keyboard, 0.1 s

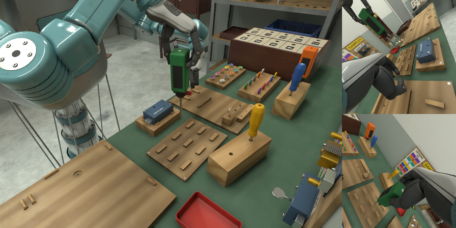R 17 219 502, 1 100 -1, 94 -1 -34, 36, tips 15 20 125, 21 70 125, 4 71 126. L 69 420 701, -2 98 -20, 5 20 98, 4, tips 17 -33 106, 18 -61 108, 7 -43 74. Base. Camera 1317, -2 61 79, 100 3 0

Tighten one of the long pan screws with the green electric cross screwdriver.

R> a14 f1 w11 q4 x15
